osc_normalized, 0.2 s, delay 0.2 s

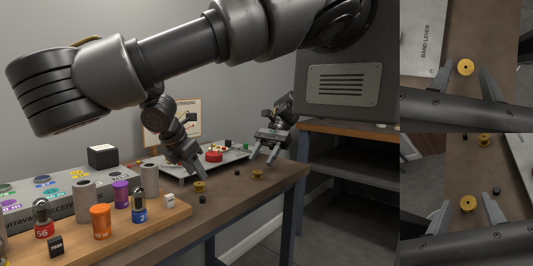R 315 -7 57, -6 79 -61, 100 8 0, 52. L 376 218 56, -4 -53 -85, -100 8 0, 46. Base. Camera -110 659 309, 71 -67 -21, -68 -73 0

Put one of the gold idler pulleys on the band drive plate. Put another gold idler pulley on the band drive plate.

[-0.006, 0.058, -0.090, 0.000, 0.000, 0.014, 0.05, -0.008, -0.036, -0.089, 0.000, 0.000, 0.000, 0.17, 0.000, 0.000, 0.000]
